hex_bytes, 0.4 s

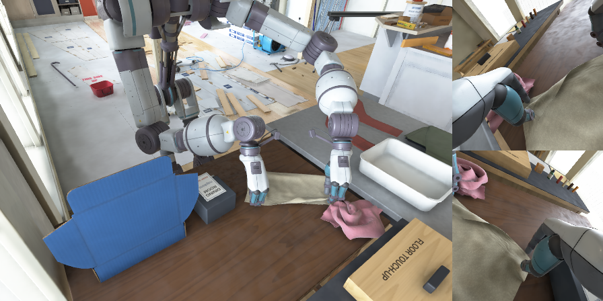R 118 712 651, -2 99 14, 14 15 -98, 8, tips 21 38 153, 23 78 155, 9 55 93. L 386 710 667, 0 100 0, 1 0 100, 8, tips 21 -38 153, 23 -78 155, 9 -55 93. Base. Camera 736, 2 61 79, 100 -3 0

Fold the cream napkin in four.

8137DF70A8037EF790EE58008008008008008008008008007F37FD7417DB7ED800EE9800800800800800800800800800800800800
